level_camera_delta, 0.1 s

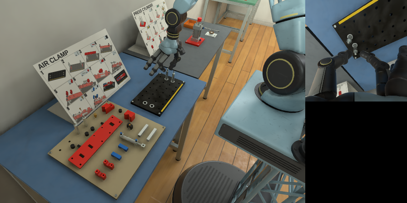R 114 606 928, -4 100 -2, -87 -4 -50, 21, tips 0 -23 176, 30 121 160, 0 21 178, -30 121 160. Camera 1547, 3 68 73, 100 -5 0

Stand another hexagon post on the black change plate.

R479462478500500500502t500500500i500504497m500501500r500504497
